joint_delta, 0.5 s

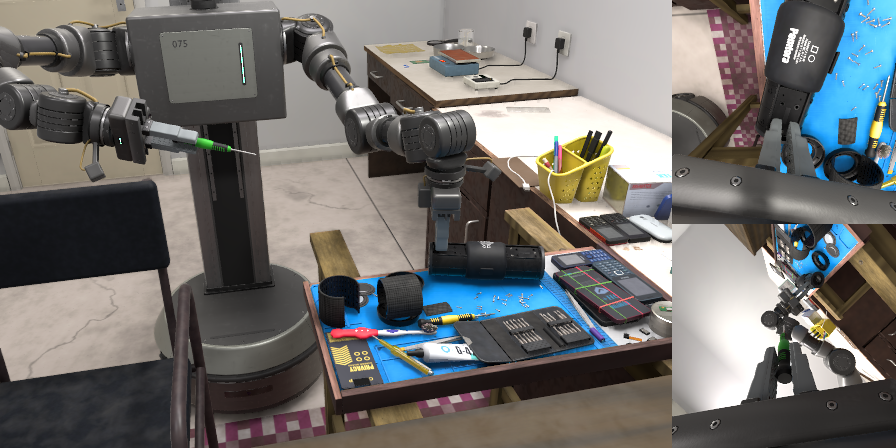R joints 106 32 -119 87 13 27 -140, 652 -31 289, 19 96 -22, -52 -10 -85, 16. L joints 65 11 3 45 3 -112 -119, 709 394 78, -2 1 -100, 97 -25 -3, 8. Torso joints 573. Camera 1620 47 611, -88 15 -46, 18 98 -3

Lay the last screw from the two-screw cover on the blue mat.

R500500500500500500500484 L497499503499498504498501
